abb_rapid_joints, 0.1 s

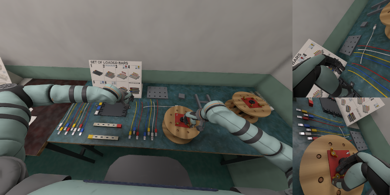R joints 17 57 -30 129 78 -96 53, 335 -226 132, -22 -13 -97, 83 49 -25, 17, tips 12 25 104, 20 54 105, 5 55 106. L joints 65 59 -79 120 58 -71 89, 439 130 173, 0 0 -100, -94 34 0, 40, tips 13 -13 105, 20 -65 105, 6 -66 105. Torso joints 381. Base. Head 3 49. Camera 79 4 659, 65 3 -76, 5 -100 0
T_ROB_R: MoveAbsJ [16.9,56.5,-30.3,129.2,78.1,-96.2,52.6], vmax, fine, tool0;
T_ROB_R: g_MoveTo 16.9;
T_ROB_R: Set_thumb [12.4,24.7,104.3];
T_ROB_R: Set_index [19.9,53.6,105.0];
T_ROB_R: Set_middle [5.3,54.7,105.9];
T_ROB_L: MoveAbsJ [65.2,58.9,-78.6,120.5,58.5,-70.5,88.9], vmax, fine, tool0;
T_ROB_L: g_MoveTo 39.9;
T_ROB_L: Set_thumb [12.7,-13.0,104.5];
T_ROB_L: Set_index [20.3,-65.4,105.3];
T_ROB_L: Set_middle [5.7,-65.7,105.2];
Set_torso [381.0];
Set_base [0.0,0.0,0.0];
Set_head [3.0,48.6];

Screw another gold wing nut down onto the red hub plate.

T_ROB_R: MoveAbsJ [17.8,53.9,-33.2,132.0,72.7,-109.9,90.3], vmax, fine, tool0;
T_ROB_R: g_MoveTo 15.2;
T_ROB_R: Set_thumb [12.8,25.0,104.2];
T_ROB_R: Set_index [19.9,53.7,105.0];
T_ROB_R: Set_middle [4.7,51.8,105.3];
T_ROB_L: MoveAbsJ [65.1,58.9,-78.7,120.5,58.3,-70.5,89.0], vmax, fine, tool0;
T_ROB_L: g_MoveTo 40.5;
T_ROB_L: Set_index [20.3,-65.5,105.3];
T_ROB_L: Set_middle [5.7,-65.5,105.2];
Set_base [-0.1,0.1,0.0];
